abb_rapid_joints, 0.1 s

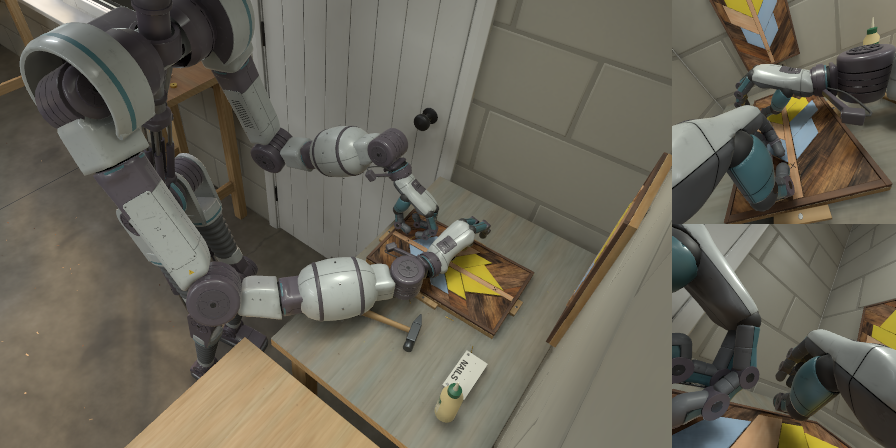R joints 42 10 -43 73 123 -22 -87, 767 203 937, 38 75 -55, 38 41 83, 20, tips 22 38 153, 34 78 155, 9 78 154. L joints 15 13 -4 116 19 -79 11, 614 177 895, 5 -20 -98, -100 6 -6, 4, tips 24 -41 133, 27 -76 135, 8 -54 93. Torso joints 556. Base. Camera 787 -750 1897, -27 63 -73, 90 43 3
T_ROB_R: MoveAbsJ [41.6,9.6,-42.7,72.5,123.3,-21.6,-87.3], vmax, fine, tool0;
T_ROB_R: g_MoveTo 19.8;
T_ROB_R: Set_thumb [21.6,37.9,153.0];
T_ROB_R: Set_index [33.5,78.0,154.7];
T_ROB_R: Set_middle [8.9,78.3,154.4];
T_ROB_L: MoveAbsJ [15.4,12.7,-4.1,116.3,19.5,-78.8,11.4], vmax, fine, tool0;
T_ROB_L: g_MoveTo 3.9;
T_ROB_L: Set_thumb [24.3,-40.7,132.9];
T_ROB_L: Set_index [26.7,-75.7,135.1];
T_ROB_L: Set_middle [8.5,-54.2,93.4];
Set_torso [556.5];
Set_base [0.0,0.0,0.0];

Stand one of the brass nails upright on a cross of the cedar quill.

T_ROB_R: MoveAbsJ [41.6,9.4,-42.7,72.4,123.2,-21.5,-87.4], vmax, fine, tool0;
T_ROB_R: Set_thumb [21.7,37.5,153.1];
T_ROB_R: Set_index [33.5,78.1,154.7];
T_ROB_R: Set_middle [8.9,78.4,154.5];
T_ROB_L: MoveAbsJ [15.1,12.8,-4.1,116.5,19.4,-78.4,11.3], vmax, fine, tool0;
T_ROB_L: g_MoveTo 3.6;
T_ROB_L: Set_thumb [24.2,-40.1,132.8];
T_ROB_L: Set_index [26.7,-76.0,135.0];
T_ROB_L: Set_middle [8.5,-54.3,93.4];
